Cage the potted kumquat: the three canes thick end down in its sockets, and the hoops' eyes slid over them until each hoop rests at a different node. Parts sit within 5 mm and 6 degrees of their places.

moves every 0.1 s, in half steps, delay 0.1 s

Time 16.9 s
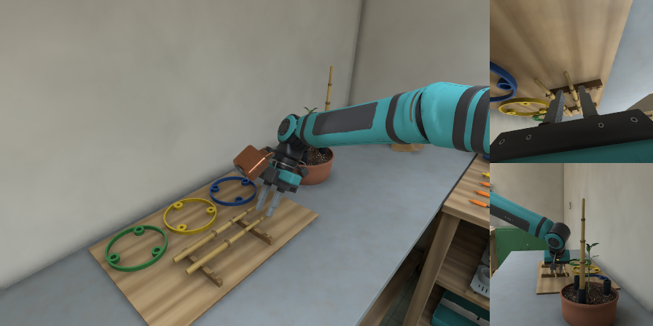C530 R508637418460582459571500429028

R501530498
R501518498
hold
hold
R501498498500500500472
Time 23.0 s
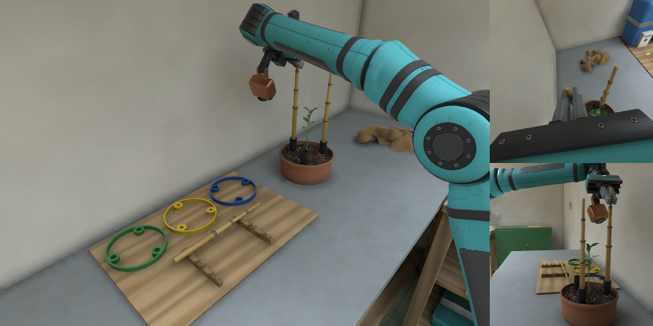C530 R542558503557557559572500431007

R502538497
R502522497
hold
hold
hold
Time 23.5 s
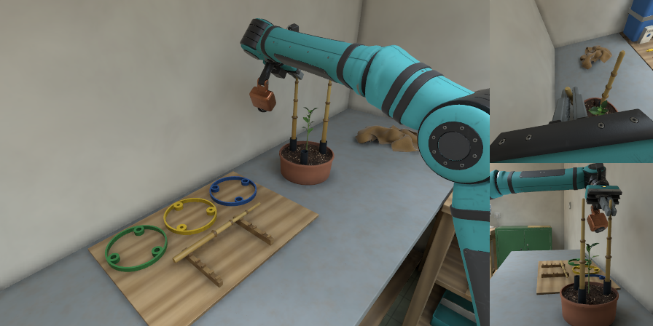C530 R542565503557557559572500431007

hold
R500498497500500500521
hold
hold
hold
hold
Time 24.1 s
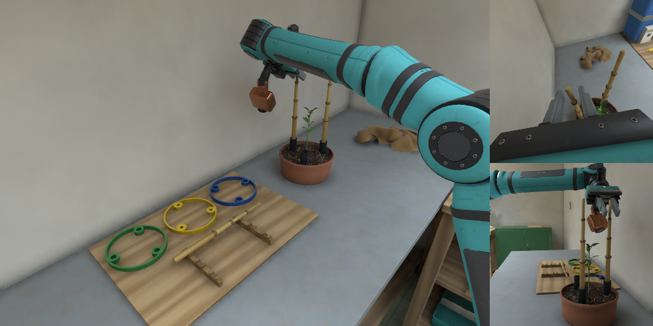C530 R542566503557557559572500431028

hold
hold
hold
hold
hold
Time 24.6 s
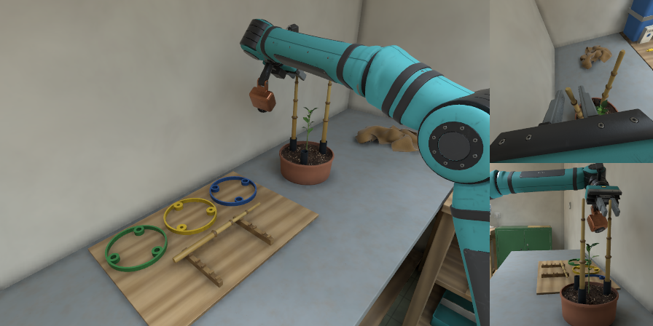C530 R542565503557557559572500431028

R496488489
R485480479
R469466462499500502500
R453460443496500505500
R437468424489500512500
R430484406480500520500
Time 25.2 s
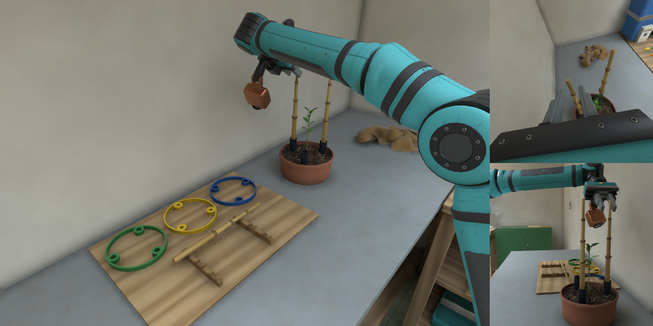C530 R536561497556559558572500431028

R433508403473500527500
R439530408467500531500
R449548415465500534500
R454560421465500534500
R460568423464502535500
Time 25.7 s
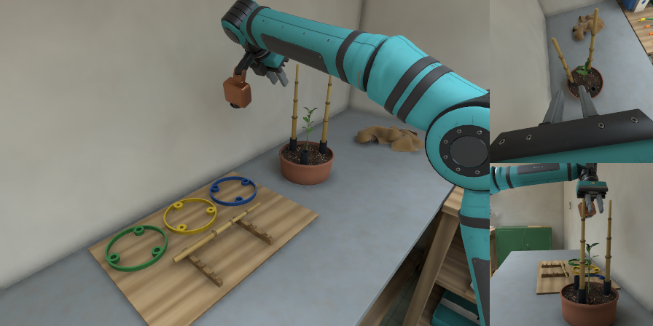C530 R523566477541581543572500431028

R463572425464502535500
R465576427464502535500
R466578428464502535500
R469576427464502535500
R470576430464502535500
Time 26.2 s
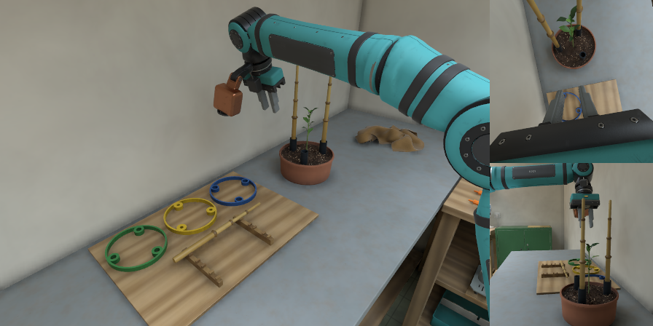C530 R516580464522595523572500430028

R471578431464502535500
R471578431465500537500
R472576430465500537500
R471576431465500537500
R471576431464502535500
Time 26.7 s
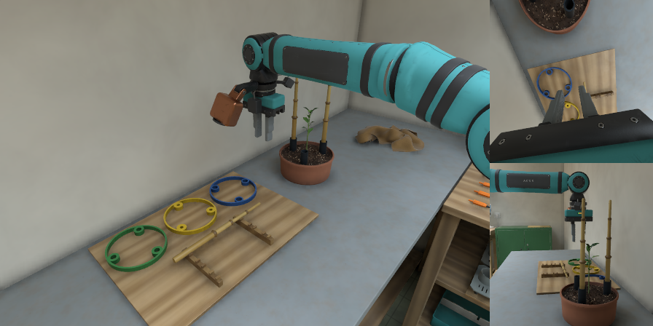C530 R510597450498600499571500430028

R472576434465502534500
R473574435465502534500
R473576435467500535500
R475580437465500537500
R476584438467500535500
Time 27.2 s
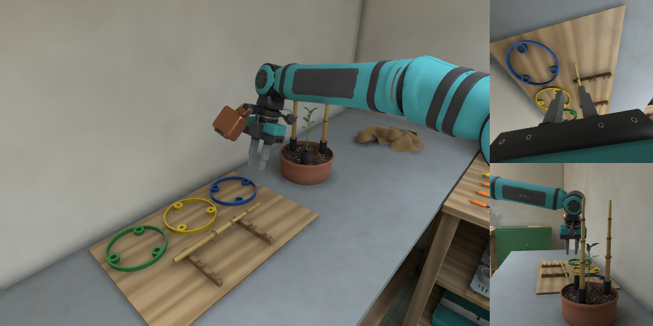C530 R504613437475593475571500430028

R479588445471500529500
R481590451479500522500
R489578467488500513500
R496560482
R500532493
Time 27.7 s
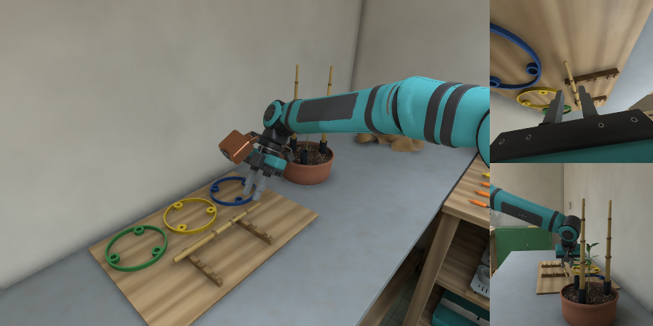C530 R500630427460582460571500430028

hold
hold
R501498498
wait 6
R500508497
R500520497
R500534497
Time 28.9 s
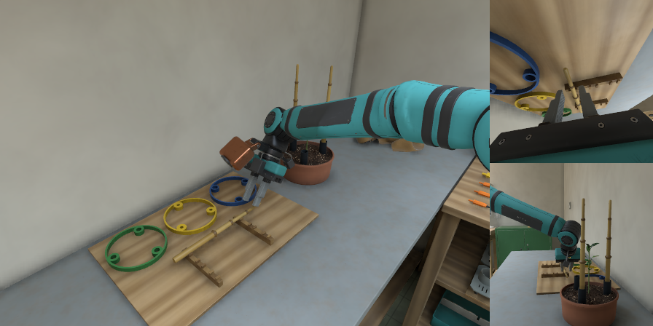C530 R500634427460582459571500430028

R501540498
R501538498
R501532498
R501518498
hold
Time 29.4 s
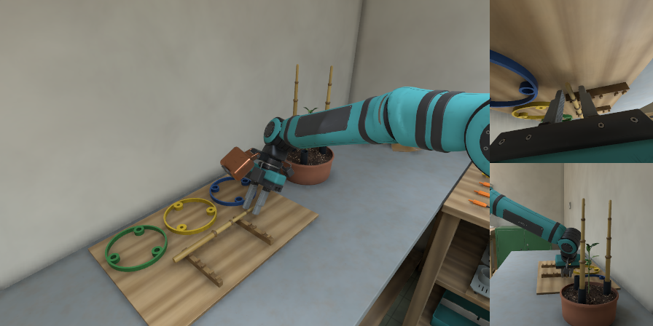C530 R499642427460582459571500430028

hold
R502496497500500500472
hold
hold
hold
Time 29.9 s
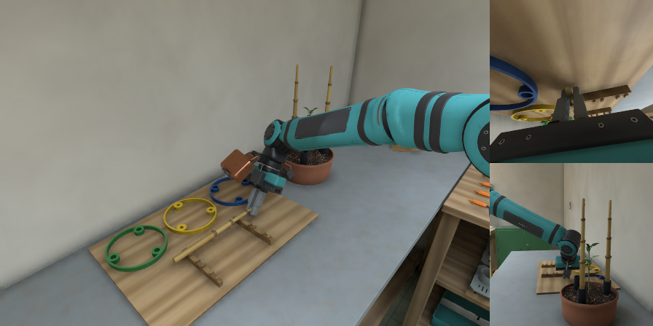C530 R500643427460582459571500430007

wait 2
R501484498
R501468498
R505444504501500498500
R512428511504500495500
R523412522510500490500
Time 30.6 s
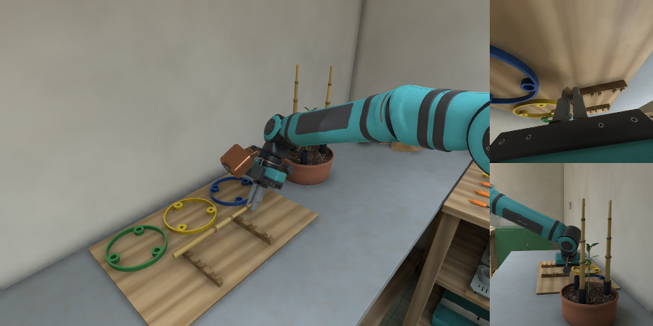C530 R500637427460582460571500430007

R535402533519500482500
R543398539526500475500
R545400541533500469500
R543406539535500466500
R543408539535500466500
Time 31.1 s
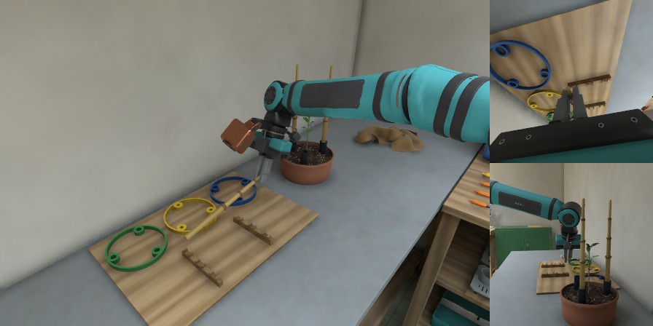C530 R507618434473592473571500430007

R543406539535498466500
R543404539533498465500
R543404539535500463500
R541404538536500465500
R540402537536500465500
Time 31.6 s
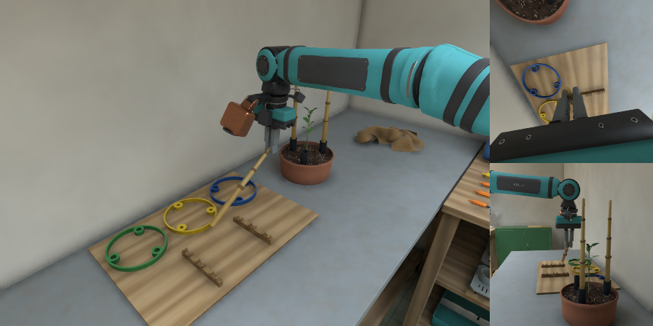C530 R516600443497600497572500430007

R540400537535498466500
R541398538535498466500
R540400540536498465500
R541398538536500465500
R539398539536500465500
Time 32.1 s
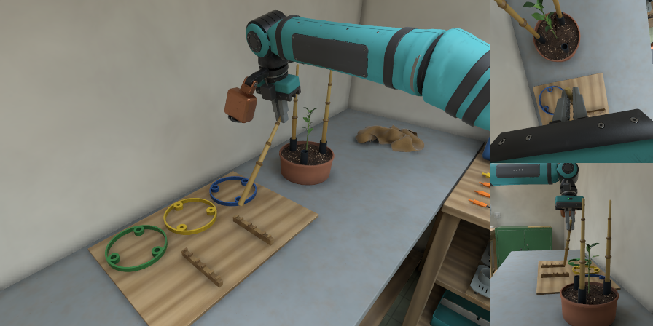C530 R524580451521595522572500431007

R540398540536500465500
R542398541536500465500
R545400543536500465500
R547402547535500466500
R552408554535500466500
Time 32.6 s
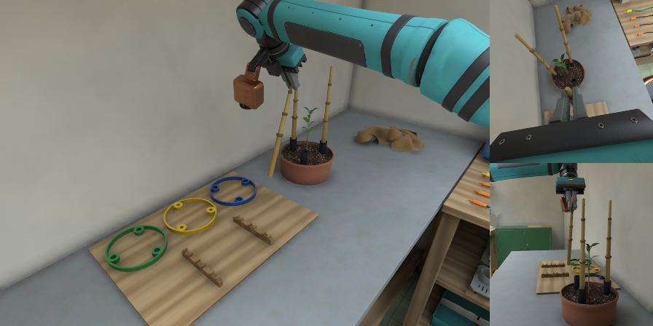C530 R532559460542579544572500431007

R558414563534500468500
R562434568529500471500
R562456568521500478500
R549484554512500487500
R533506537508498493500
